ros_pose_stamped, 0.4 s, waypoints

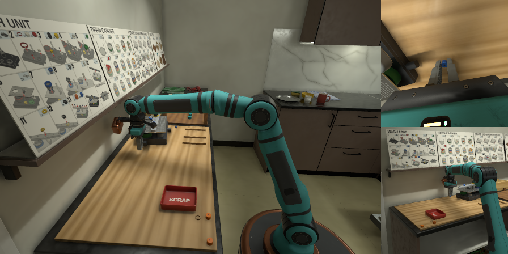R 842 -214 67, 0 0 -100, 0 100 0, 14. Camera 574 646 579, 1 -91 -42, -100 -2 2
pose: {position: {x: 0.8417, y: -0.2137, z: 0.0666}, orientation: {x: -0.001, y: 1.000, z: 0.002, w: 0.001}}
gripper: {position: 0.0141}

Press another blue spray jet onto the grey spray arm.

pose: {position: {x: 0.8417, y: -0.2136, z: 0.0706}, orientation: {x: -0.001, y: 1.000, z: 0.001, w: 0.001}}
gripper: {position: 0.0072}
